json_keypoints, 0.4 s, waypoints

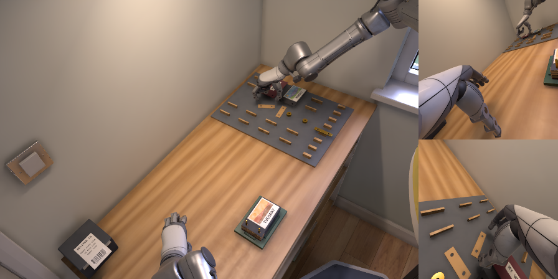R 523 -581 52, 0 0 -100, 99 17 0, 41, tips 12 10 133, 16 88 131, 7 47 80, -10 44 71. L 610 85 67, 5 -33 -94, -53 79 -31, 104, tips 9 10 133, 25 -112 135, 6 -113 135, -11 -113 131. Base. Camera 342 416 956, 28 -60 -75, -94 -33 -9
{"right": {"points": [523.3, -581.4, 171.5, 492.8, -586.3, 51.5, 553.3, -576.1, 51.5], "thumb": [12.1, 10.0, 132.6], "index": [16.0, 88.1, 131.2], "middle": [6.7, 47.1, 80.3], "ring": [-10.4, 43.5, 71.1]}, "left": {"points": [604.0, 125.2, 179.5, 577.3, 133.9, 47.4, 643.5, 36.6, 85.6], "thumb": [8.8, 9.9, 133.1], "index": [24.9, -112.4, 134.9], "middle": [6.5, -112.6, 135.3], "ring": [-11.3, -113.3, 131.3]}, "base": [0.0, 0.0, 0.000]}

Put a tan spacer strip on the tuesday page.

{"right": {"points": [523.2, -581.4, 165.5, 493.4, -586.2, 45.5, 552.8, -576.2, 45.5], "thumb": [13.0, 12.0, 129.9], "index": [16.0, 89.1, 131.0], "middle": [6.7, 46.6, 80.3], "ring": [-11.0, 43.5, 71.8]}, "left": {"points": [603.9, 125.9, 179.3, 577.3, 134.6, 47.2, 643.4, 37.3, 85.5]}, "base": [0.3, 0.0, 0.000]}
